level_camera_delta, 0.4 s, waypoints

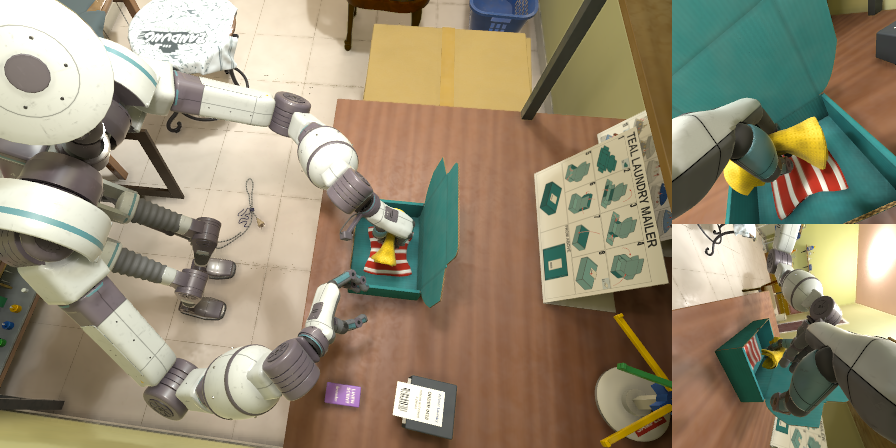R 21 930 225, 70 68 19, -8 -19 98, 50, tips 22 23 153, 30 93 155, 5 93 155. L 118 1032 421, 1 100 -1, -99 1 13, 0, tips 21 -42 153, 30 -62 154, 6 -63 154. Base. Camera 1881, -3 91 42, 100 3 0

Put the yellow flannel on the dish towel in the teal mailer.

R500500500500500500501t500500500i500500500m500500500 L499544500500500500500t500500500i500500500m500500499 B500500500
